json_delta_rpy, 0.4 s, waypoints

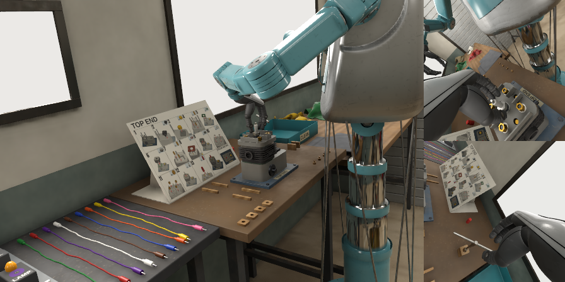R 389 -270 274, 0 0 -100, 94 34 0, 29, tips 15 25 124, 21 69 125, 4 69 126. L 356 111 192, 0 0 -100, 41 91 0, 30, tips 15 -24 124, 24 -69 125, 6 -69 125. Base. Camera -13 1304 498, 40 -88 -26, -92 -39 -10

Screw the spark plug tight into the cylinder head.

{"right": {"position": {"x": 0.4, "y": -0.5, "z": -0.3}, "grip": 0.30, "thumb": {"thumb_x": 0.0, "thumb_y": -0.2, "thumb_z": 0.0}, "index": {"index_x": -0.5, "index_y": -0.1, "index_z": 0.0}}, "left": {"position": {"x": 0.4, "y": -0.8, "z": -15.2}, "rotation": {"roll": 0.0, "pitch": 0.0, "yaw": 1.6}, "thumb": {"thumb_x": 0.0, "thumb_y": -0.1, "thumb_z": 0.0}, "index": {"index_x": 0.0, "index_y": 0.1, "index_z": 0.0}, "middle": {"middle_x": 0.0, "middle_y": 0.1, "middle_z": 0.0}}}
